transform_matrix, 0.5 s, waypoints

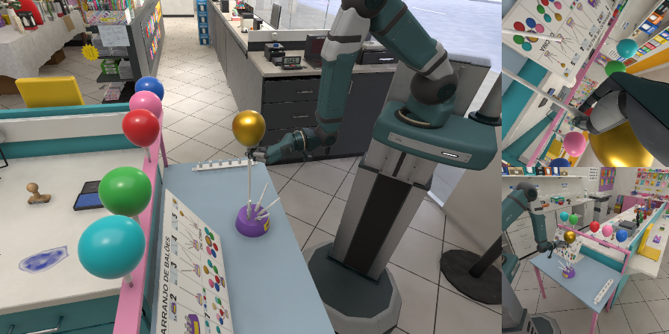R 379 -403 195, 7 -96 -27, 100 6 1, 3, tips 15 32 124, 16 57 126, 7 44 68. Base. Camera 978 -18 673, -67 -43 -60, -55 83 3
matrix: -0.004 0.998 0.065 0.379 0.269 0.064 -0.961 -0.403 -0.963 0.013 -0.269 0.195; gripper: 0.003; thumb: 0.015 0.032 0.124; index: 0.016 0.057 0.126; middle: 0.007 0.044 0.068
base: 0.000 0.000 0.000

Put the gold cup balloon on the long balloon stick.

matrix: -0.005 0.998 0.066 0.379 0.270 0.065 -0.961 -0.404 -0.963 0.013 -0.270 0.183; gripper: 0.000; thumb: 0.015 0.036 0.124; index: 0.017 0.052 0.124
